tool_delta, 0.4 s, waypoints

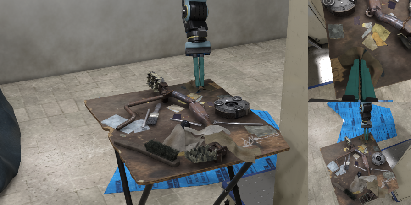R 126 622 1442, 1 85 -53, -100 0 -3, 3. Camera 638, -2 43 90, 100 4 0

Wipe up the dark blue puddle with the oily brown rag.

R508486506500500500503
